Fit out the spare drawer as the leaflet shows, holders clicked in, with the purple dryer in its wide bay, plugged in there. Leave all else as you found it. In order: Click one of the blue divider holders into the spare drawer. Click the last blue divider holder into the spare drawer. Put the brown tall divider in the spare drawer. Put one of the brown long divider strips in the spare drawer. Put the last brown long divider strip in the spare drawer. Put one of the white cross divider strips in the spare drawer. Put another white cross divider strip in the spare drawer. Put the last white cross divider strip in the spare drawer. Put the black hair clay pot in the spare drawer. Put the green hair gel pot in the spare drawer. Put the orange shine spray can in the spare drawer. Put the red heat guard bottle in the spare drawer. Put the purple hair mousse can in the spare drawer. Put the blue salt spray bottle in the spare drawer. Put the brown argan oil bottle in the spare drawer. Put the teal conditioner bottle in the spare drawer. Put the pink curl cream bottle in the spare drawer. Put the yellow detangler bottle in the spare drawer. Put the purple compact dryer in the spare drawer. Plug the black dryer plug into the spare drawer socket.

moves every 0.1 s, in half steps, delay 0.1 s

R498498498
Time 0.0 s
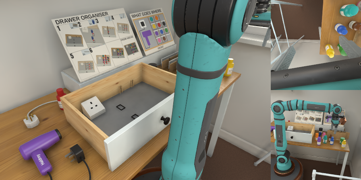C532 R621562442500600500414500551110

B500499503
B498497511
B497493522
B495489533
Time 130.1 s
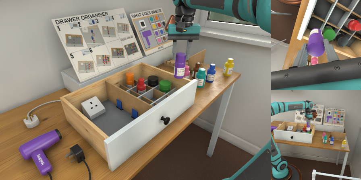C532 R538567413501600500401501515039

R348500434500514502500
R352504434500516504500
R360506437500516504500
R385514448
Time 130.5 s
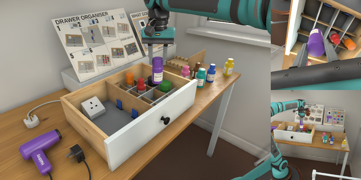C532 R514567404501600501403501523039

R414518461498508502500
R448516477
hold
hold
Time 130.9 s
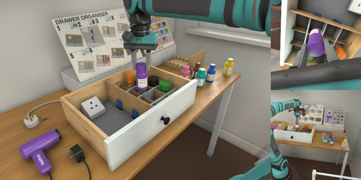C532 R503570399500600500404500526039

hold
R500500498
hold
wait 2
R500524498
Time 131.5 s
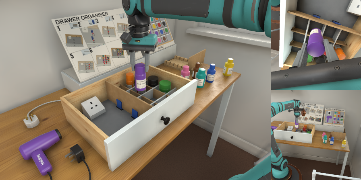C532 R503570399500600500404500526039

R500552500
R502592500
R502618500
R502624498
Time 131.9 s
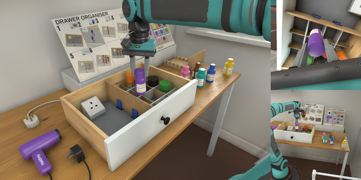C532 R503579399500600499404500526039

R502614498
R500588496
R500564496
R500536498
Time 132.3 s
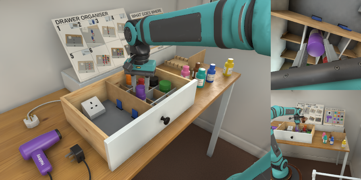C532 R503597399500600499404500526039

R502518498502500500511
hold
hold
R500498498
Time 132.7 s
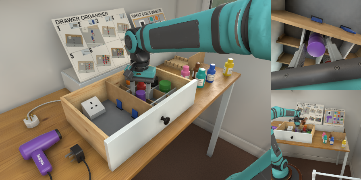C532 R503600399500600500404500526050

hold
hold
R500476498
R504452500
R520424516
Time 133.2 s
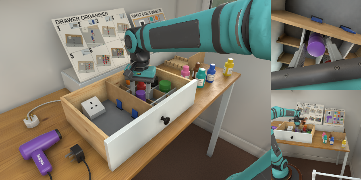C532 R503598399500600500404500526050

R542414539
R569432568
R593458590
R608482606
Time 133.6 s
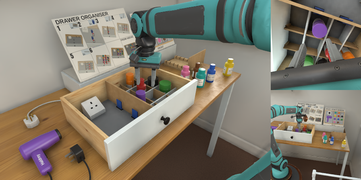C532 R512587408500600500404500526050

R617494613
R619498615
R621500615500500498503
R621500615
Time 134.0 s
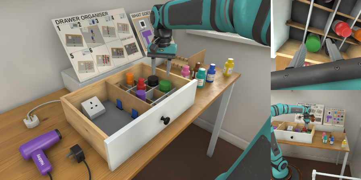C532 R530586425499600500404499527052

R623500615
R623500615
R623500615
R621500615
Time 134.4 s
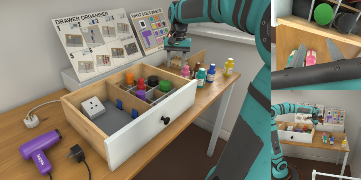C532 R549586443499600499404500527053

R621500615
R621500615
R619502615
R617508613
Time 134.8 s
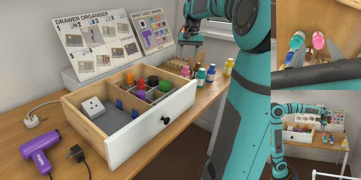C532 R568586461499600499404500527053

R608516606
R584530581
R557538554
R529532527
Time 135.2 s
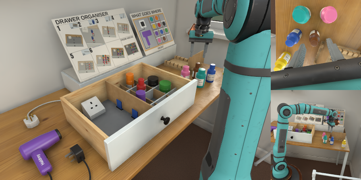C532 R582590475500600499404500527053

hold
hold
hold
hold
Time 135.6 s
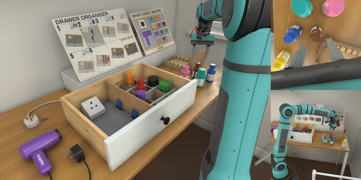C532 R584593477500600500404500526053

hold
hold
R498498498
R496498498
hold
R496498498
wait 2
R498520498500500500493
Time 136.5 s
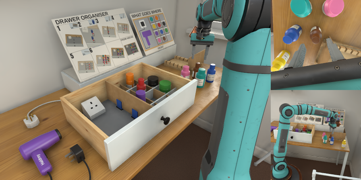C532 R584593477500600500404500526053

R498542496
R498560496
R498562496
R498544496
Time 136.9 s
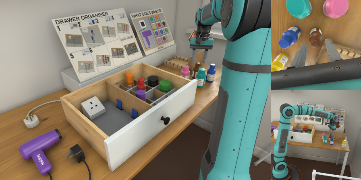C532 R584601477500600499404500526046

R498524496502500500460
R498506498502500500460
R498500498500500500475
hold
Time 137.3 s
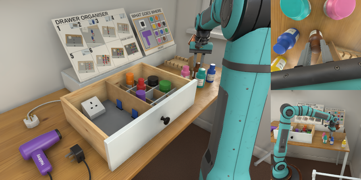C532 R584604477500600500404500526023

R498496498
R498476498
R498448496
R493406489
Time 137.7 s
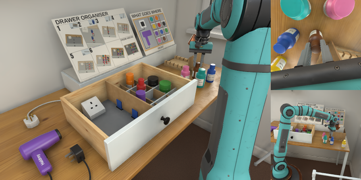C532 R583601477500600499404500526023

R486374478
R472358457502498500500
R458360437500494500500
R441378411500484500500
